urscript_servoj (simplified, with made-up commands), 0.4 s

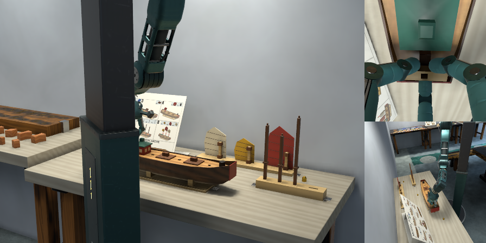R joints -98 21 63 -38 -84 -84, 83 426 867, -4 4 -100, -99 -13 3, 18, tips 0 -17 151, 13 7 151, -18 10 152. Torso joints 833. Base. Camera -472 -1278 1377, 40 88 -24, 91 -41 0
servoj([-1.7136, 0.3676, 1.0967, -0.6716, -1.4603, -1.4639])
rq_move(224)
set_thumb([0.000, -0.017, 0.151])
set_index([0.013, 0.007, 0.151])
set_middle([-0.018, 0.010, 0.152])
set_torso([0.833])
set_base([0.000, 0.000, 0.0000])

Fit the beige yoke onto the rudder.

servoj([-1.7136, 0.3775, 1.0484, -0.6745, -1.4313, -1.4404])
rq_move(251)
set_thumb([0.000, -0.012, 0.150])
set_index([0.006, 0.003, 0.147])
set_middle([-0.007, 0.004, 0.147])
set_base([0.000, 0.000, 0.0006])
